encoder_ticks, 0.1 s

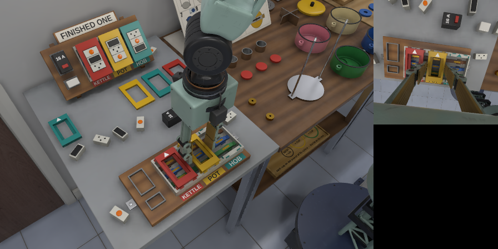R joints 41 41 119 -1 20 -130, 528 -442 69, 0 -1 -100, -100 0 0, 64. Torso joints 146. Base. Camera 829 -112 747, -38 -48 -79, -80 61 1
2520,2516,3401,2039,2272,564,64,146,0,0,2048

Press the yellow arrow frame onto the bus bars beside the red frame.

2520,2512,3401,2039,2276,564,73,146,0,0,2048
